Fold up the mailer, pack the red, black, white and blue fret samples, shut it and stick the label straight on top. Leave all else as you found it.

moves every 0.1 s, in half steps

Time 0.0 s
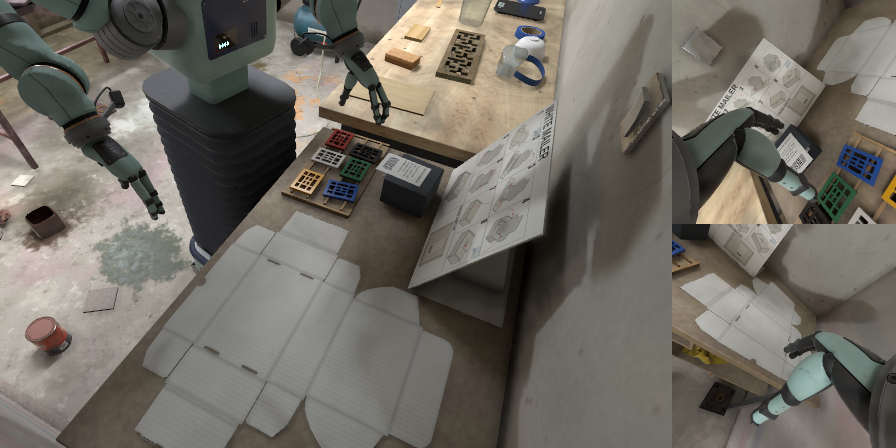C548 R420622368500600500579500438080t513490603i518589604m503590605e353532413 L518610427500600500422500562081t513510603i518411604m503411605e525530503

R500496504 L500498504
R498490504e508486500 L500490504
R498474502e518462499 L498474504e502486504
R498458502e522442499 L498456504e502476506
R498450504e528432501 L498450504e502470506
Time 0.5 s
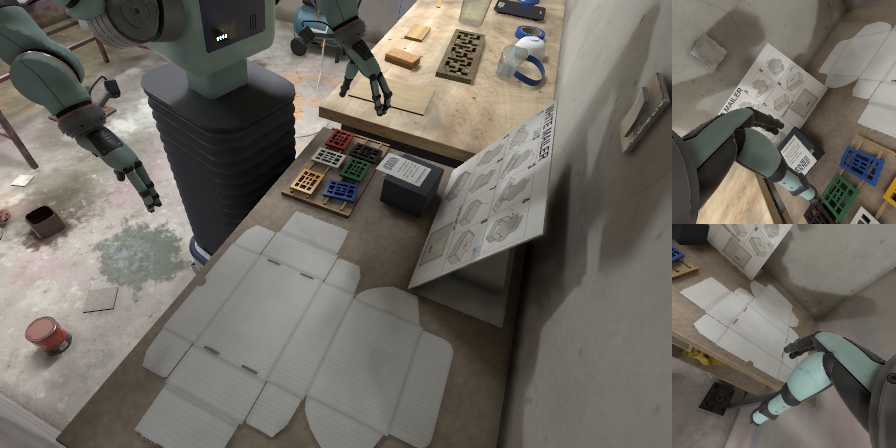C548 R420616368500600500579500438080t513490603i518589604m503590605e357524414 L517604427500600500422500562081t513510603i518411604m503411605e525527504

R498450504e534430501 L498452504e502472506
R500458502e516448495 L500462504e504476502
R502472500e489476482 L502476502e506484498
Re491492486 L502492500e508498498
hold
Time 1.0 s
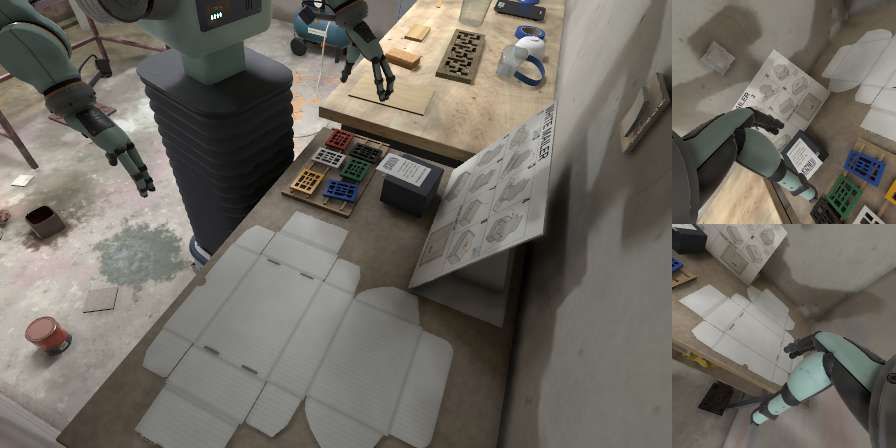C548 R420609368500600501579500438080t513490603i518589604m503590605e359513412 L517597427500600501422500562081t513510603i518411604m503411605e526521505

hold
hold
hold
hold
R502498502498498498500
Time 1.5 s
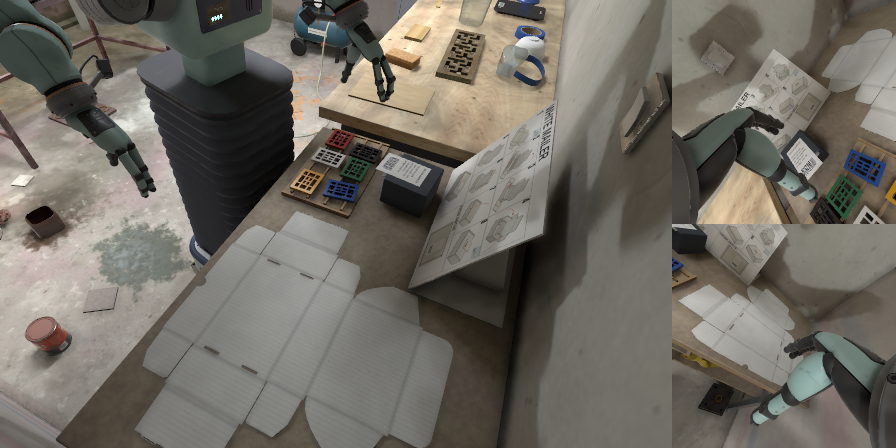C548 R420609368500600500579500438080t513490603i518589604m503590605e360513412 L518597428500600500422500562081t513510603i518411604m503411605e526522505

R512500496498494498500
R524500487496490496500
R535502481494488492500
R545502476490484490500
R557502470488480488500
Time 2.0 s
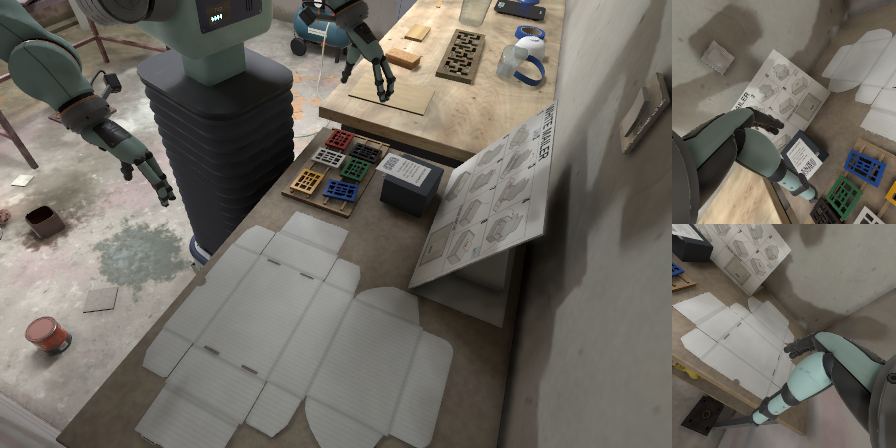C548 R429610362506600494585492449080t513490603i518589604m503590605e357521405 L518597427500600500422500562081t513510603i518411604m503411605e526522505

R569500463485478485500
R579498461481478483500
R590496459479480479500
R600494454479482477500
R606492454477484475500
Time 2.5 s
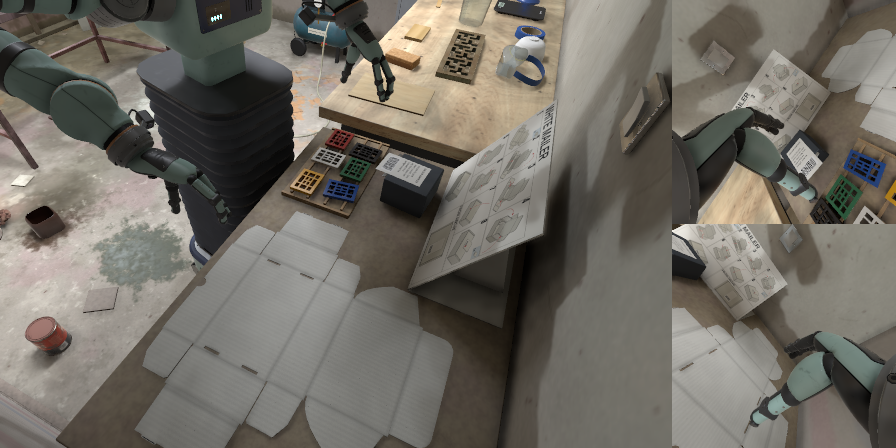C548 R454611350526595481590469469080t513490603i518589604m503590605e357545388 L518597427500600500422500562081t513510603i518411604m503411605e526522505

R608490454477488473500
R610490456479494471500e550634456 Le500502498
R611494460481500473500e563644468
R607500464485504475500e577642481
R603508470487508476500e590638497
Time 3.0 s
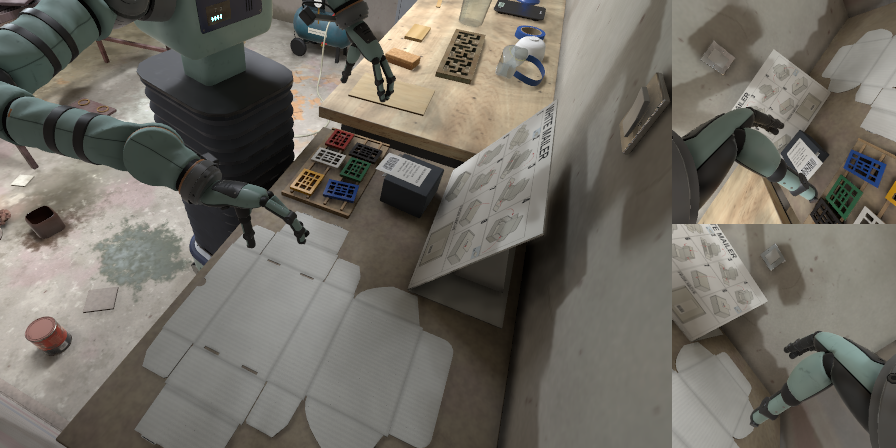C548 R485611337548582468580445478080t513490603i518589604m503590605e373579377 L518597427500600500422500562081t513510603i518411604m503411605e526522505

R599520478491512480500e599632512
R598532490497512484500e607622526
R594544504502512490500e610610540
R591556521506512496500e612594552
R587562537508510500500e608578560
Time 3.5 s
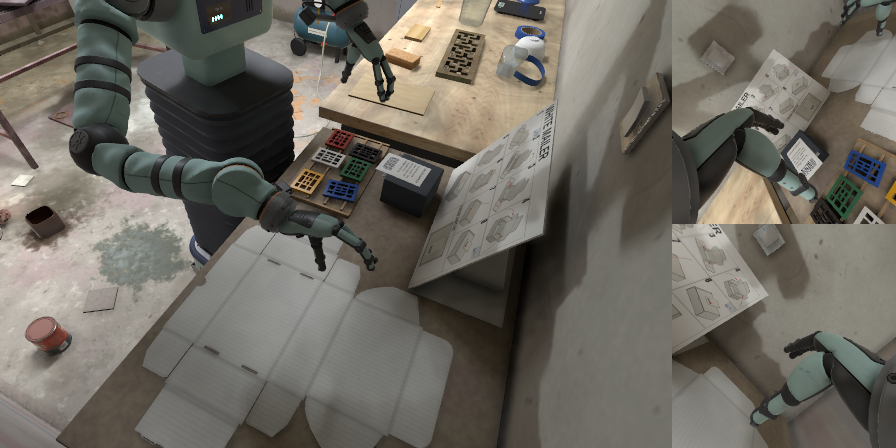C548 R509621336552578464573438470080t513490603i518589604m503590605e401609384 L518597427500600500422500562081t513510603i518411604m503411605e526522505

R584566551510508504500e603564566
R578566563512504506500e597550568
R573564571512502508500e587536569
R565560576512500510500e577526565
R555550576510496510500e564518560
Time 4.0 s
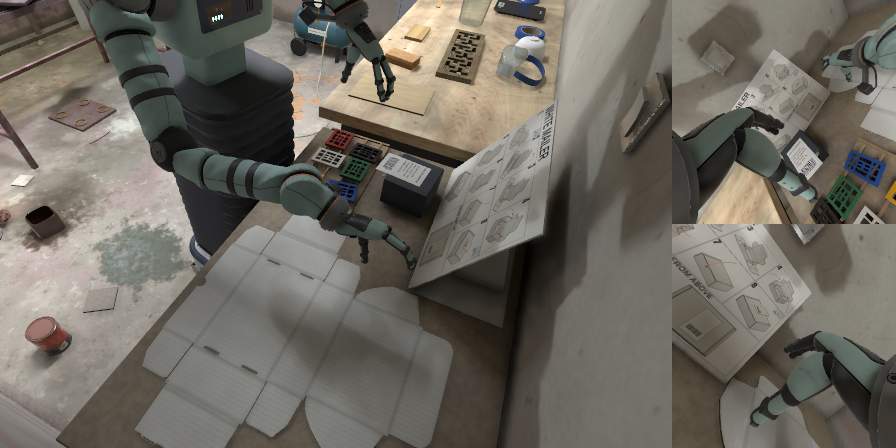C548 R530641352546585473575447461080t513490603i518589604m503590605e425622402 L518597427500600500422500562081t513510603i518411604m503411605e526522505

R545540572508496510500e552510552
R534530561506496508500e540504541
R524520545506496506500e529502527
R513510530e519500515
R505502514
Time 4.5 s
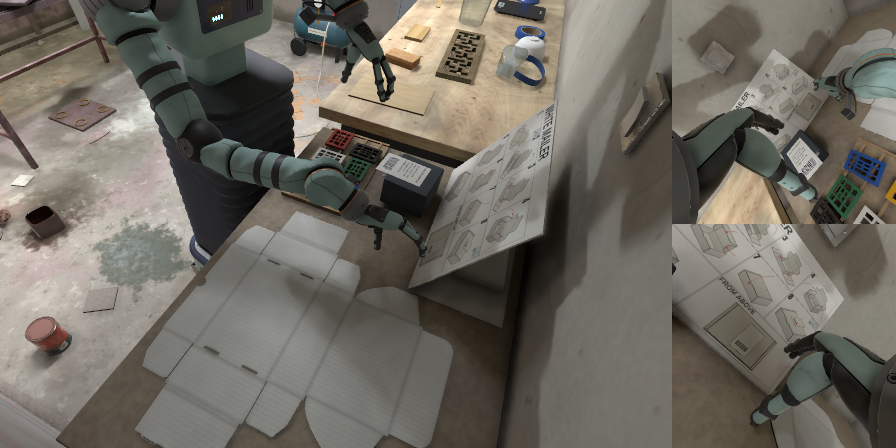C548 R539649367541589480580454460080t513490603i518589604m503590605e434624412 L518597428500600500422500562081t513510603i518411604m503411605e526522505

hold
hold
hold
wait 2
R498494502
R496492504
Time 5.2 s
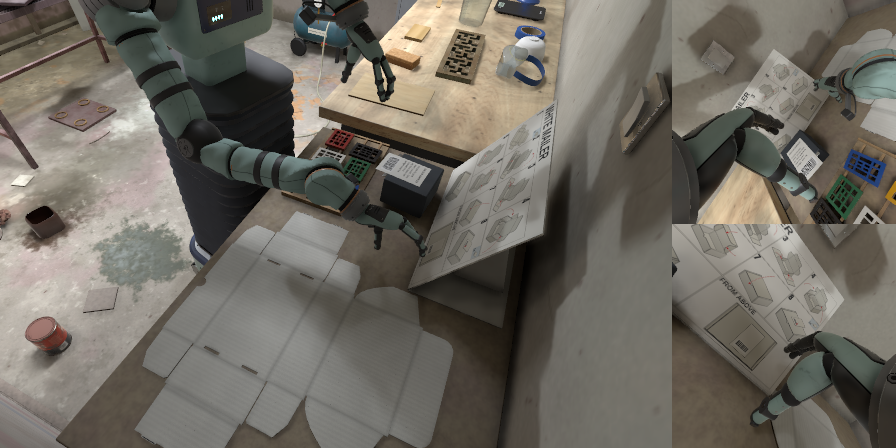C548 R539649367541589480580454461080t513490603i518589604m503590605e434624413 L518597427500600500422500562081t513510603i518411604m503411605e526522505

hold
hold
R500496502
B501496499
B504488496
B508477492
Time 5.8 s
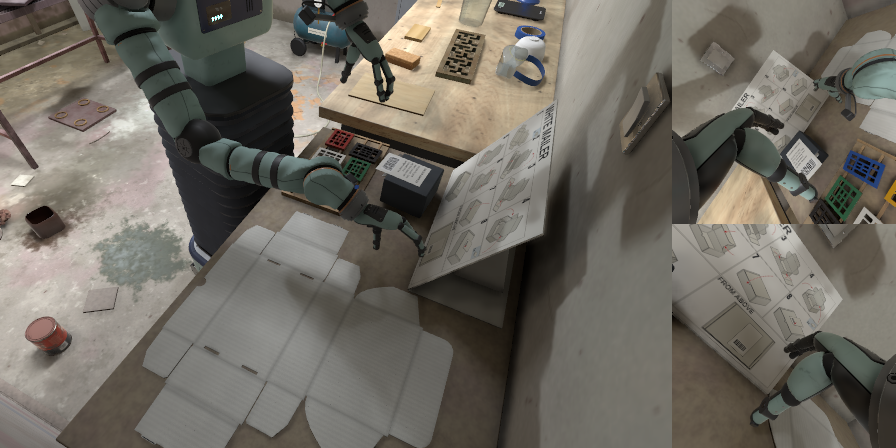C548 R538649366541589479580454460080t513490603i518589604m503590605e433624410 L517597426500600500422500562081t513510603i518411604m503411605e525522502

B511466488
B514457484
B516450481
B518444480
B519440479
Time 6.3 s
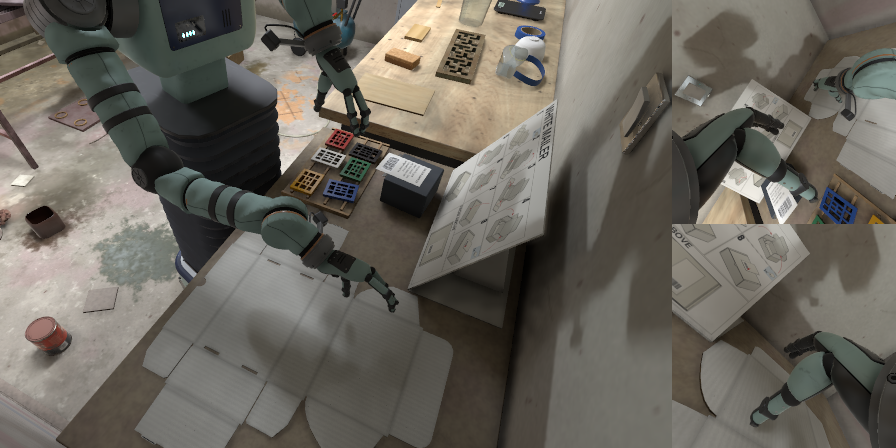C548 R519649334540589477577454455080t513490603i518589604m503590605e418624386 L502597395500600500426500567081t513510603i518411604m503411605e516522472

B520439478
B519440478
B518442480
B517446481
B515454483
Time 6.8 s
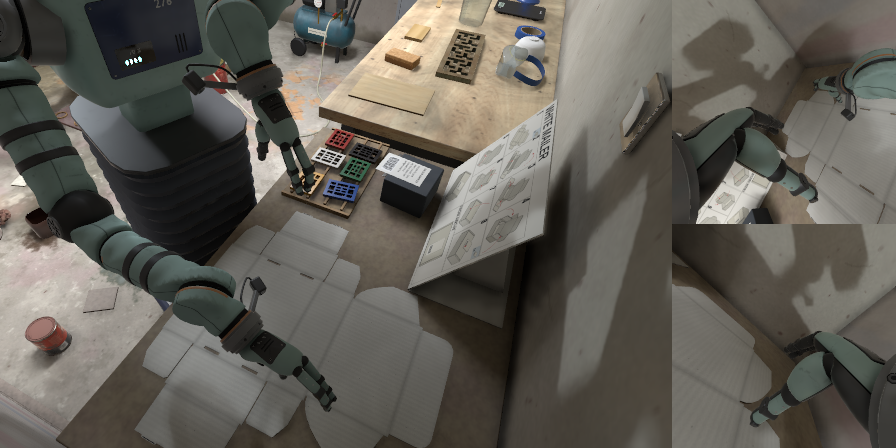C548 R495649298538589475573454450080t513490603i518589604m503590605e396624356 L483597361500600500431500572081t513510603i518411604m503411605e501522434

B512463487
B509472490
B506483494
hold
hold
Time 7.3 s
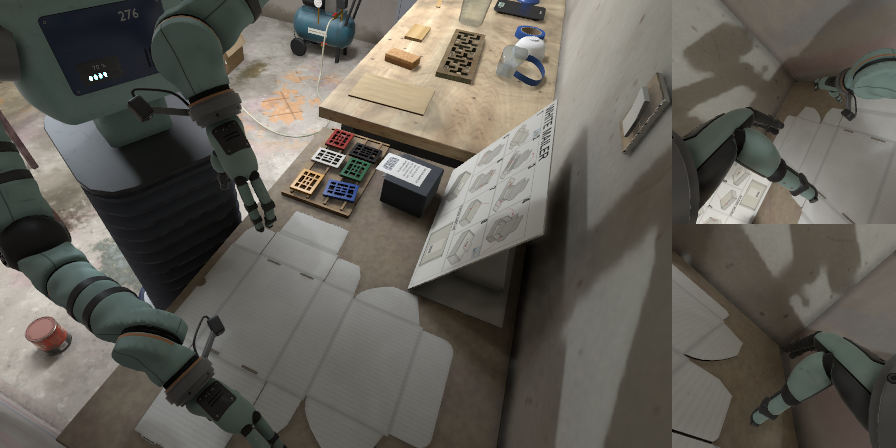C548 R481649280537589473571454447080t513490603i518589604m503590605e387624344 L471597343500600501434500575081t513510603i518411604m503411605e494521419

hold
L498498502
hold
hold
hold
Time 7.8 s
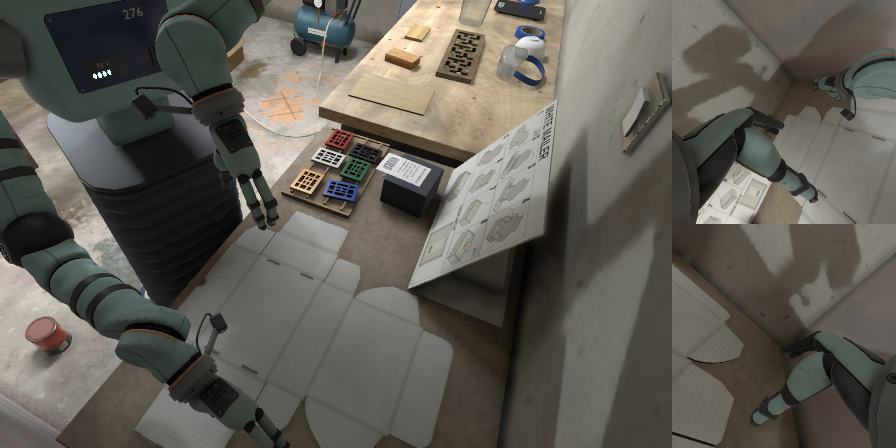C548 R482649281537589473571454447080t513490603i518589604m503590605e387624344 L472597344500600500434500575081t513510603i518411604m503411605e494522418

hold
hold
hold
L496502502500502500500
L490510502502506502500e512520496
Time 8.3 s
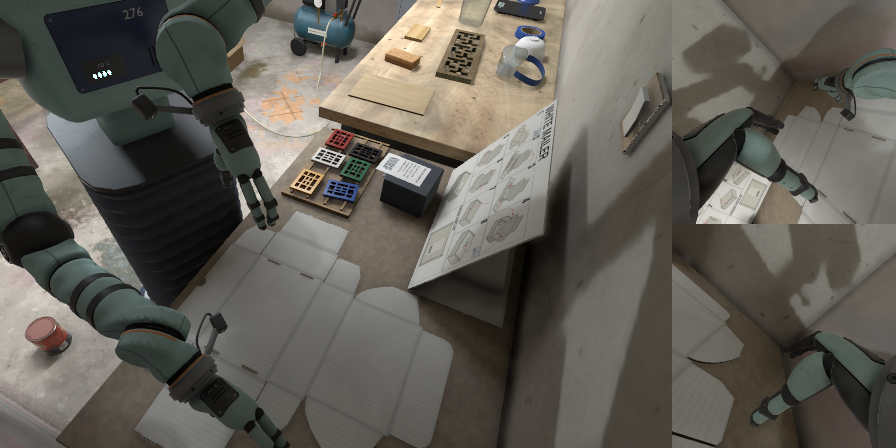C548 R482649281537589473571454447080t513490603i518589604m503590605e387624344 L472598344500600500434500575081t513510603i518411604m503411605e494522418

L484520505506510504500e522536493
L478530507508516506500e530554491
L474536507506520508500e538572493
L474538509506522510500e546592498
L476540511504522512500e546606502
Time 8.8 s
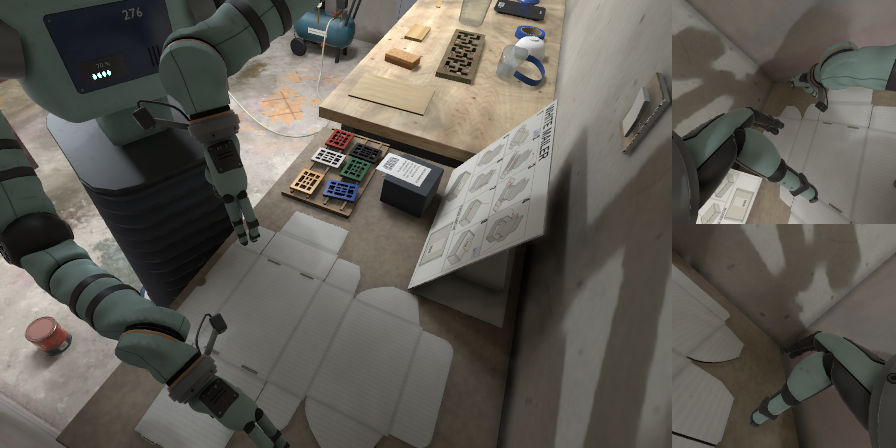C548 R482649281537589473571454447080t513490603i518589604m503590605e387624344 L466605345495600506445492583081t513510603i518411604m503411605e502538416

L482538513502522512500e544616512
L495536514500520512500e539630521
L511536516498514512500e533640535
L529536521496510510500e526646551
L549540528496504508500e514642562
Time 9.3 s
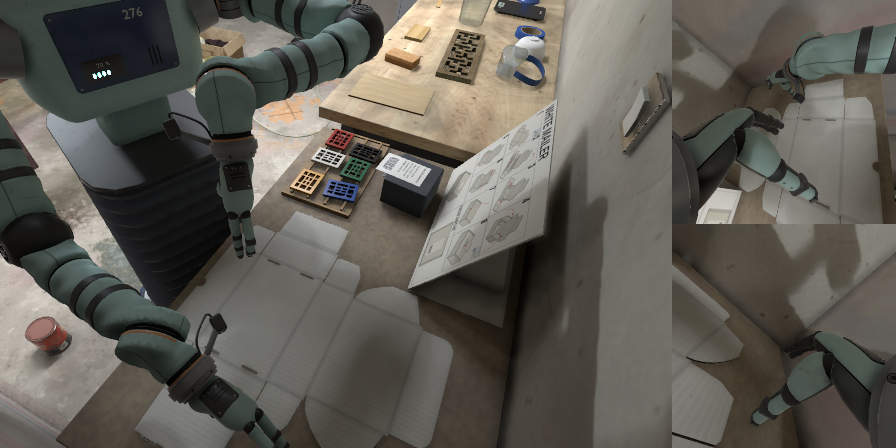C548 R482649281537589473571454447080t513490603i518589604m503590605e387624344 L466617349485598509463486592081t513510603i518411604m503410605e512573424

L567546537498498506500e503636572
L580552547500492502500e493626580
L588556559504488498500e483612585
L591560571508486496500e475598587
L587560581510484494500e469582585
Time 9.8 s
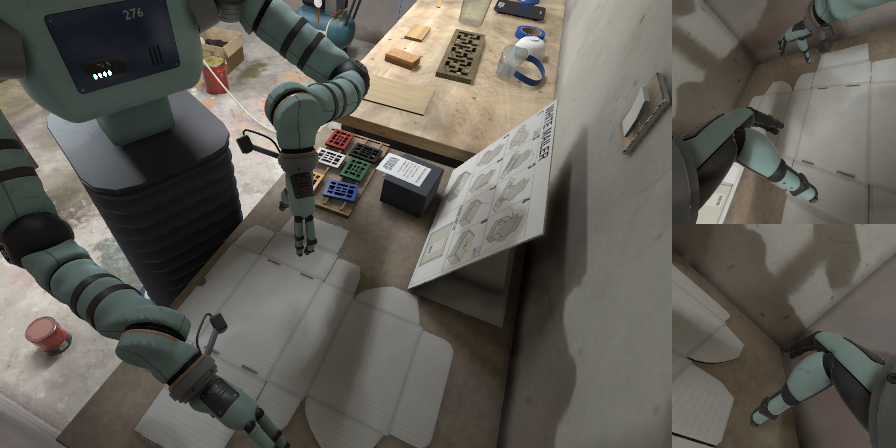C548 R482649281537589473571454447080t513490603i518589604m503590605e387624344 L486630360482598509458484589081t513510603i518411604m503410605e510606447

L577558585512484494500e469566577
L567550582514486493500e471552567
L553540572512488494500e474538553
L536530557510490494500e479526539
L521518535508494496500e487514523
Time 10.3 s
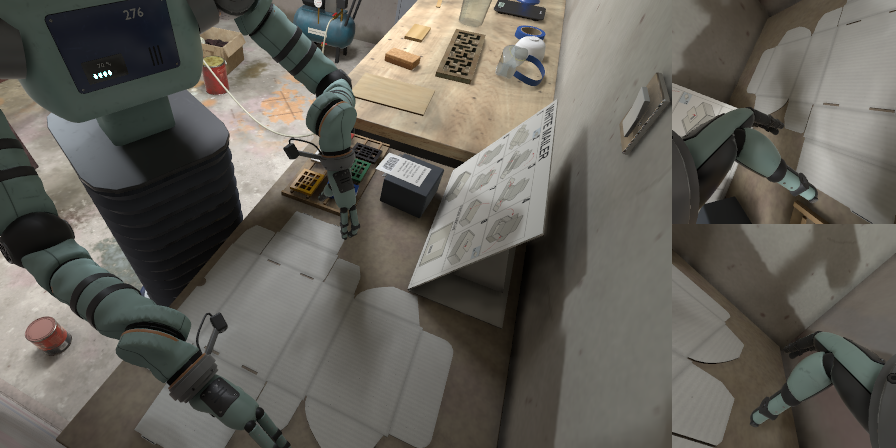C548 R482649281537589473571454447080t513490603i518589604m503590605e387624344 L506644382485597517446477581081t513510603i518411604m503411605e502619465

L507506516e494504506
Le498500498
hold
hold
L498496500
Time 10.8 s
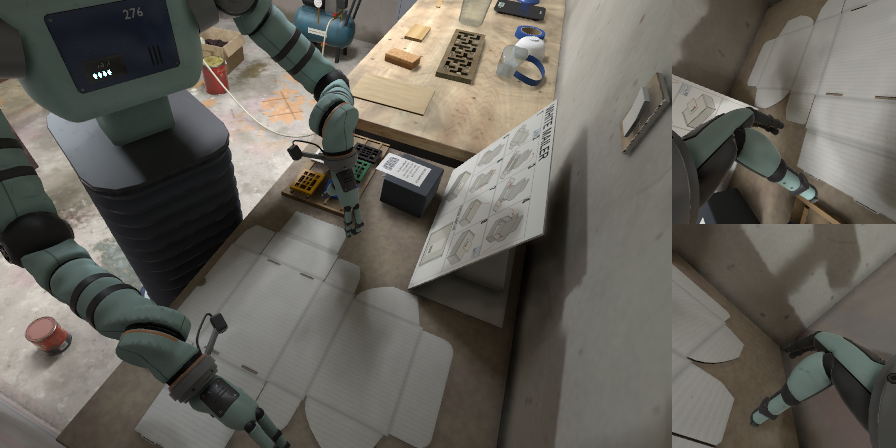C548 R482649281537589473571454447080t513490603i518589604m503590605e387624344 L508646385486597519444476579081t513510603i518411604m503411605e501620466

hold
hold
L496494500
hold
hold
L498496502
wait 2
Li499500500m500506500
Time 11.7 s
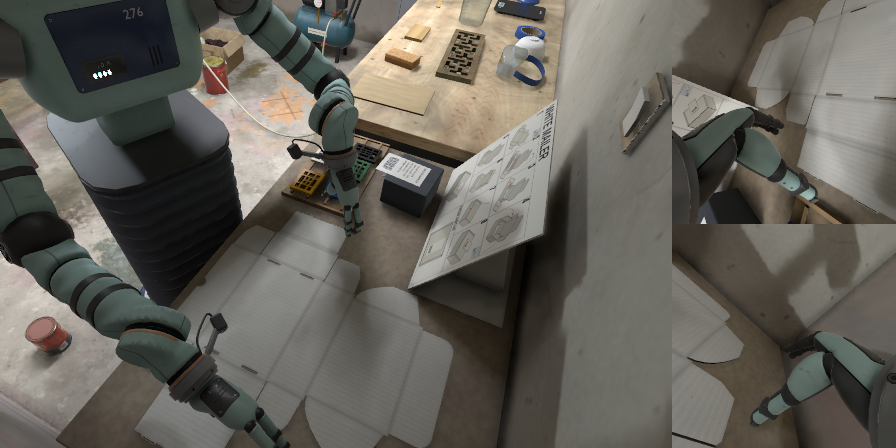C548 R482649281537589473571454447080t513490603i518589604m503590605e387624344 L507645385486597519444476579081t513510603i518411604m503411605e502619466

Li498500500m500528495
Li496500500m501547477
Li496500500m502543464
Lm503524466
Lm502508481
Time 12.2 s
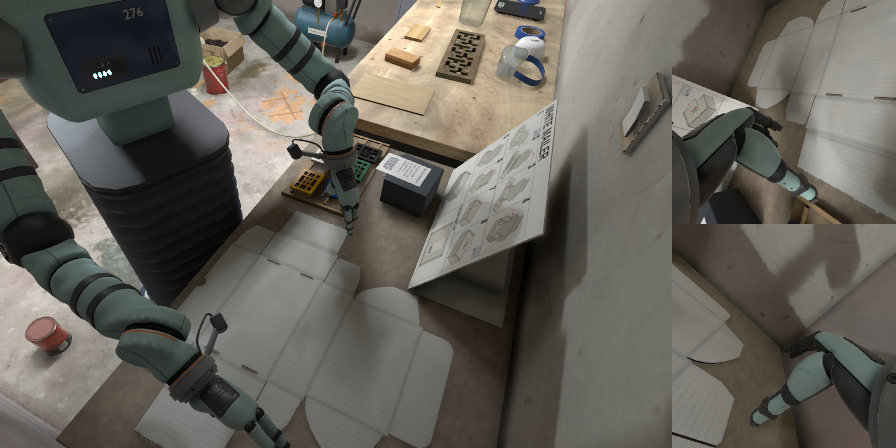C548 R482649281537589473571454447080t513490603i518589604m503590605e387624344 L507645385486597519444476579061t513510603i513412604m505461573e502619466

Lm500502493
Lm500501495
hold
Ri499500500m500494500
Ri498500500m500472495
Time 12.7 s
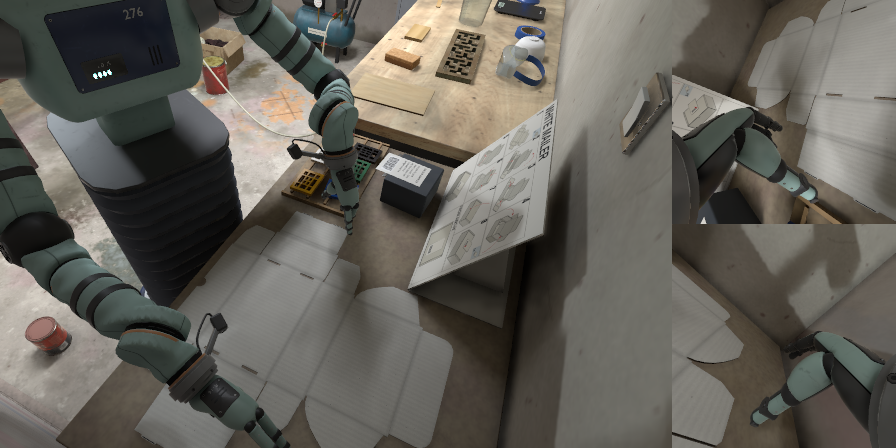C548 R482649281537589473571454447080t513490603i517589604m503586605e387624344 L507645385486597519444476579060t513511603i513412604m505464563e502619466

Ri496500500m501453477
Ri496500500m502456463
Rm503475466
hold
Rm500498493
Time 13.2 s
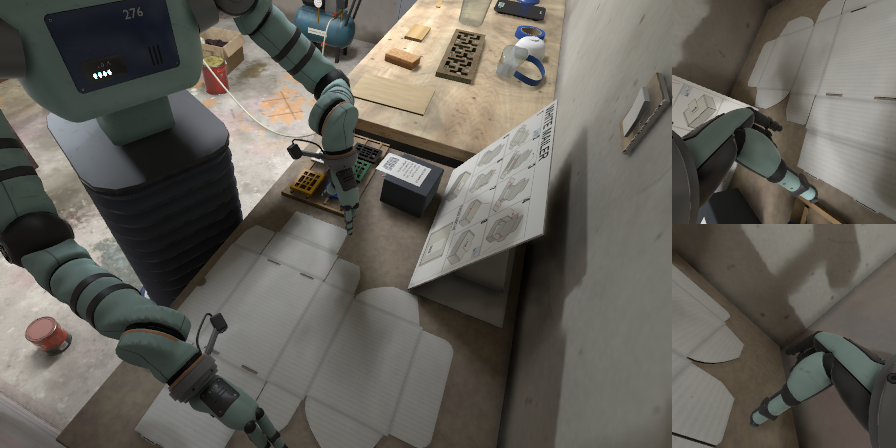C548 R482649281537589473571454447060t513489603i513588604m505537566e387624344 L507645385486597519444476579060t513511603i513412604m505464563e502619466

Rm500500495
R498500500 L498500500
R498512496e500492490 L496520498
R498526492e497488482 L494542494502500498500
R496532490e499490486 L494554492
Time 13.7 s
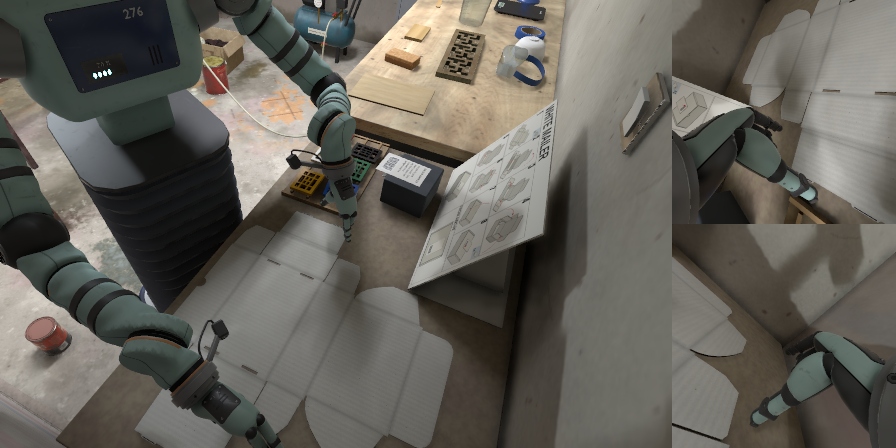C548 R482653280537589473571454447060t513489603i513588604m505537562e386623342 L507652384486597520444475579060t513511603i513412604m505464562e500621466

R496530494e506492494 L496554492
R498524498e506494498 L498544498
R496518500 L496530500
R488510500 L488516498
R476502499 L478502495
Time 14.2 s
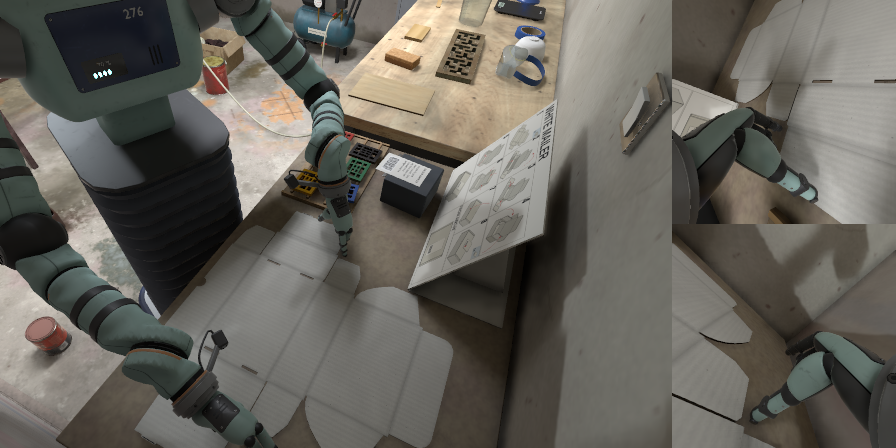C548 R480659279537589473571454447058t514492604i513588604m505537562e386622342 L505662383486597520444476579060t513511603i513412604m505464562e496625466

R466502497 L470498489
R460502496t498497499 L463498483
R454502494 L459498484i501498499
R454502496t498496499 L457498484
R454502496 L459498484
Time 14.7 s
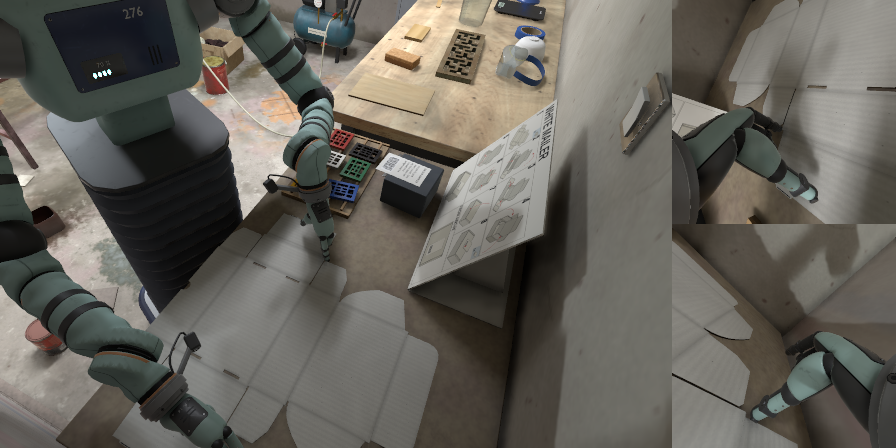C548 R470659278537589473571454447058t514492604i513588604m505537562e376626341 L495662379487597520444476579060t513511603i512413604m505464562e492628462

R458502496t497495498 L463498485
R464502497t497494498 L468496489
R470502499 L474496491i501496499
R482502499 L486498495
R492502500t498495498 Li501495498
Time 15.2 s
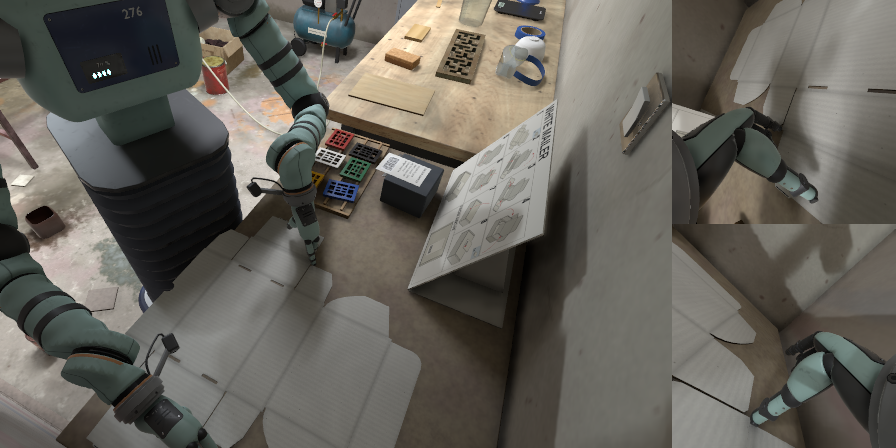C548 R463659277537589473571454447060t513489603i513588604m505537562e369628341 L489662376487597520444476579061t513511603i513411604m505464562e489630458

Rt498496498
hold
hold
Rt497496498
hold
hold
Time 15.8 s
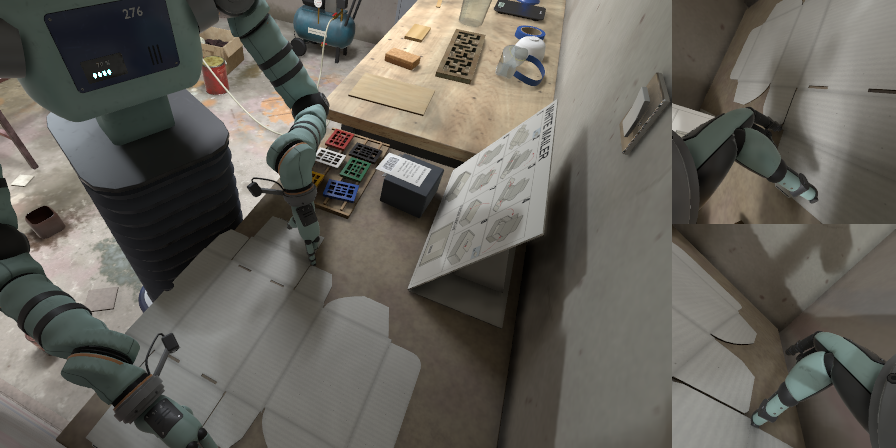C548 R463659277537589473571454447061t512489602i513588604m505537562e369628341 L489662376487597520444476579060t513511603i513412604m505464562e489630458

hold
R496498500t499498499i500499500 L498494500i501499499
R498478500t501506502i500494501 L502482498t500494501i500506501
R500458502500500500500t502511501i500489494 L508468496t500491499i499512494
R499458520502498504500t502513498i499490491 L516466491t500488495i499512491
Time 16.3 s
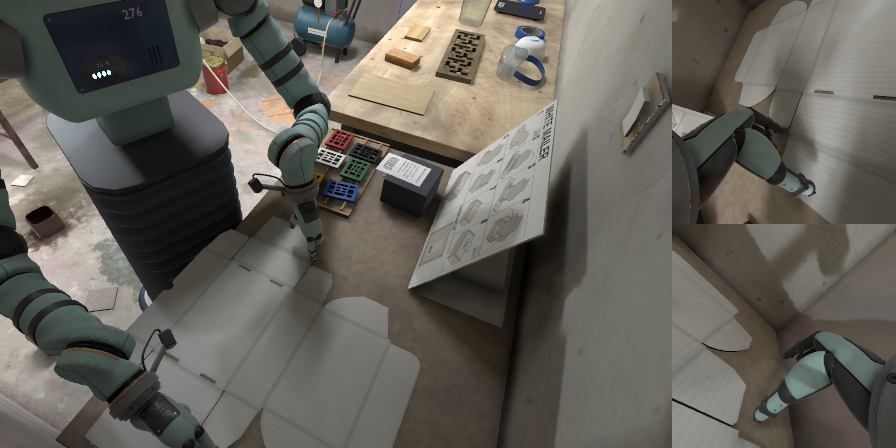C548 R463654277536589474572455447048t512496604i513576605m505537562e368627340 L491657375486597520444476579048t513503604i513423605m505464562e490629457

R496472542502494508500t501509495i500492488 L523472485t500487488i500509488
R489488566504490512500t501510489i500492489 L531478477498498500500t500488488i500508490
R483500585507486514500t501508490i501490494 L537486469t501489491i501510494
R482506597509486516500t501508492i501490497 L545494460500498498500t501489496i501510497
R482508601511486518500t501510496i501497499 L554500454500498498500t500496499i501504498m500500499
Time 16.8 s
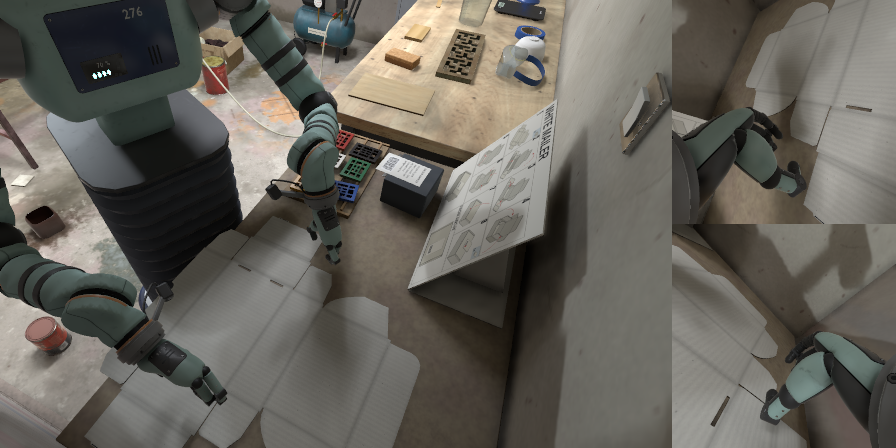C548 R459653299527595482582467452027t513510592i514562592m505537562e362632346 L501654366486597520443476578022t514485591i514438591m505464562e494624449

R482506603511484520500t500506499i500499500 L558502450498496498500t500498500i500502500m500499500
R482506603511484520500i501495498m500500499 L560504448t500498499i500501500m499500500
R480508603511484520500t500499499i500498500m500500501 L560504448496496498500t500498500m500500501
R480508603511484518500t500503499m500500501 L560502450i500502500
R482506603511484518500 L560502450498498496500t501492498i502510497m500500498
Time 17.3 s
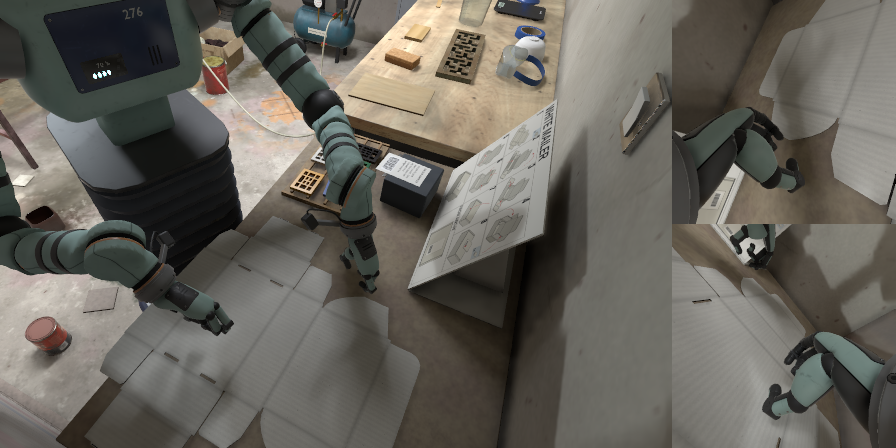C548 R453656327512599493592486463020t513516591i514560591m505537563e359637354 L518656351486597519440476577019t514483591i514440591m505463563e497616436

R482508603509484520500 L558502450498496496500t500499500i500500501m500500499
R483514591509486518500t500505499i501493498m500500498 L556502450i500498501
R487522575509488514500t500501500i500501500m500500499 L552504454496498498500m500500501
R492534548506492508500i500502500 L543508462496498496500
R495544520502498504500m500500501 L531512471498498496500
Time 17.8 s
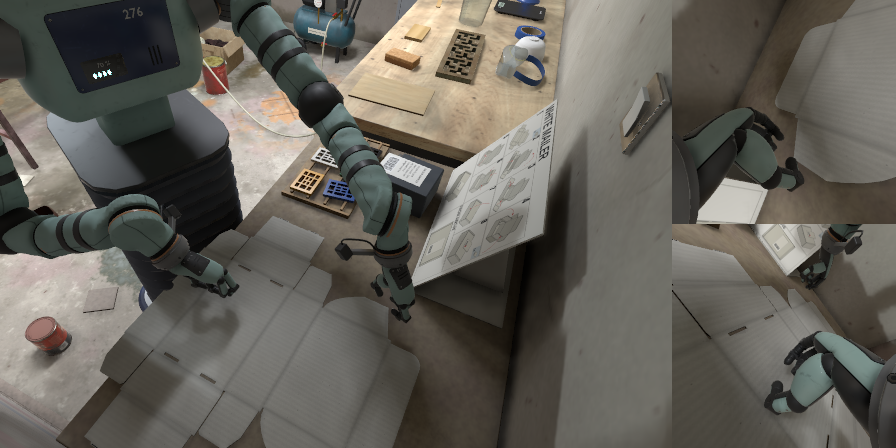C548 R450663346501600500596499472017t513519590i514560591m505537562e358640362 L532658339486597517438478575018t514482591i514440592m505463562e496603419

R496540506 L519516481
R496530502 L512520488498498498500
R498522502 L502522496
R498522502i500500501 L496522502
R500522502t501500501 L498514502
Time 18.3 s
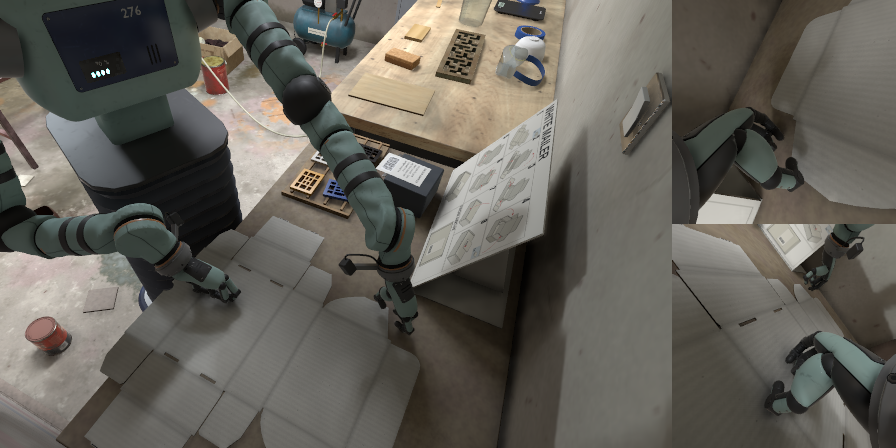C548 R449667346501600499596499471018t513519589i514562589m505537563e356640363 L533664337487598516437479575018t514482591i514440592m505463562e490595408

Rt501504501i500496501m500500499
Rt501509499i501491499m500500497
Rt502514498i502486497
Rm500500497
Rt502507500i500495500m500500497
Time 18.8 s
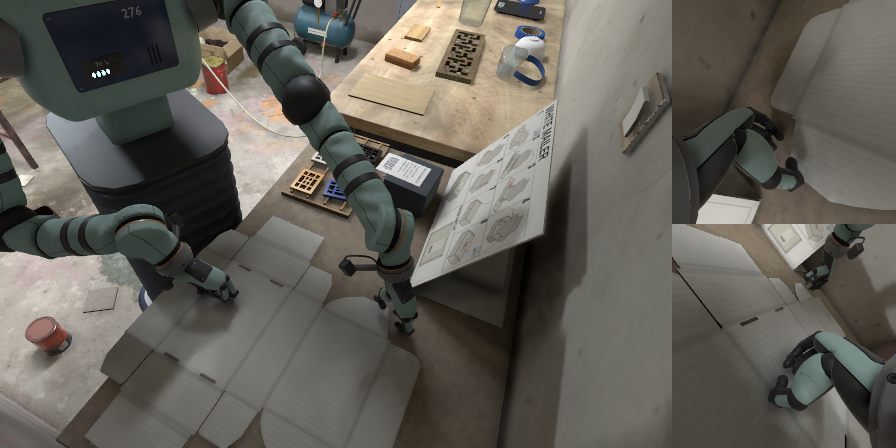C548 R450668346500600500596500472004t513527586i516550586m505537559e357640363 L534665337487598516437479575018t514482591i514440592m505463562e490595407

Rt501499503i499503503 L496502500
Rt501496503i498506504m500500497 L490508500
R500516500t501495504i498508505 L486508501
Rt501494504m500500498 L486502501
Ri498509505 L488500502
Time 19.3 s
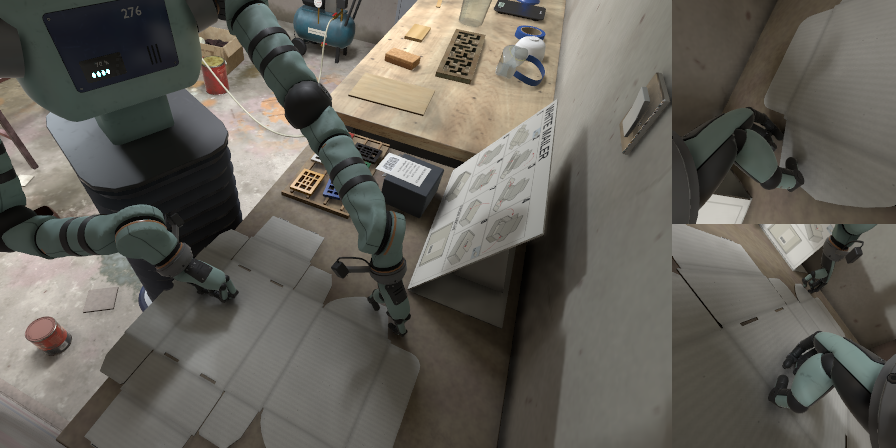C548 R450668346501600500596499472005t513526586i516550586m505537555e356640363 L530666337487598516437479575018t514482591i514439592m505463562e491599411

Rt501493505i498509505m500500501 L488500502
Ri498509505m500500502 L488496502
Ri498509505m500500503 L490490502
Rm500500503 L490478500500502500500i501505499
L490462500498502498500i501507498
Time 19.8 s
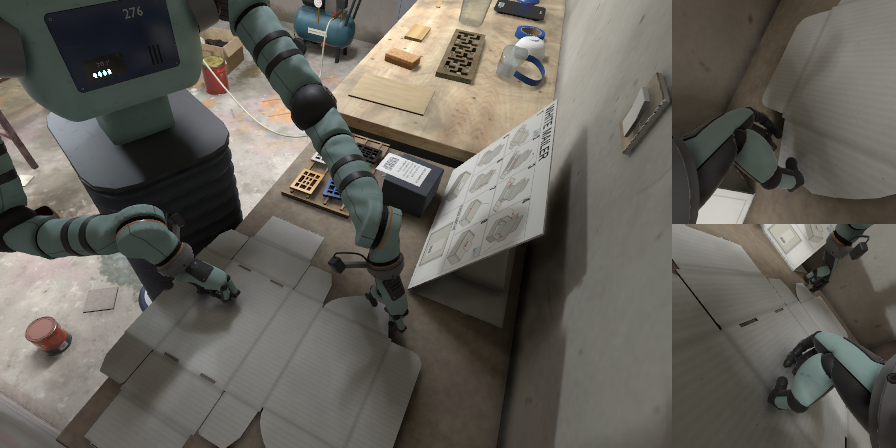C548 R450668346501600500596499472007t513525586i515552587m505537558e356640363 L529664337487598516437479575021t514482591i513434593m505463562e493603415

Rt501494504m500500502 L484450505496502498500
L478440507494500496500i501509497
L470442509494500494500i502511497
Rm500500501 L462446513494502496500i502513496
L466460511496504498500i502514496e511512528
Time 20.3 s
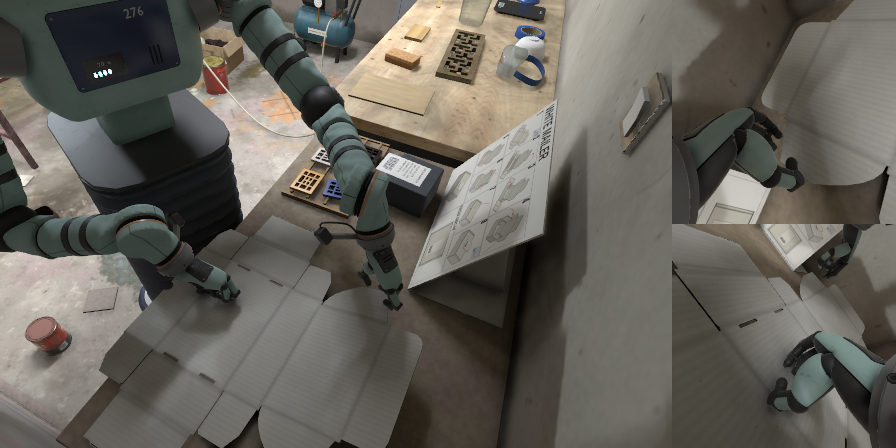C548 R450668346501600500596499472009t512523587i515553587m505537560e356640363 L525649340492599510436487575020t514482591i513435592m505463562e497608425

Rm500500501 L480482505i502511497
L496494500500500500500i500498501
Li499495502
Li499495502
L508502494500502502500t500505500i499492501
